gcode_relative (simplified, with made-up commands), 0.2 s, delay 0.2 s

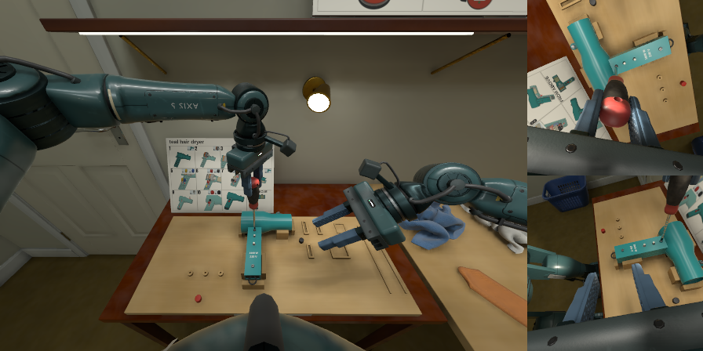R 326 -119 979, 1 77 -64, 100 0 0, 42. L 457 28 987, 0 0 -100, -82 57 0, 31. Base. Head 0 38. Camera 116 0 1290, 79 0 -61, 0 -100 0

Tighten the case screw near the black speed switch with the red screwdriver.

T2 G91 G1 X-1.2 Y0.1 Z-4.3 A0.0 B0.0 C-1.0 S0.0
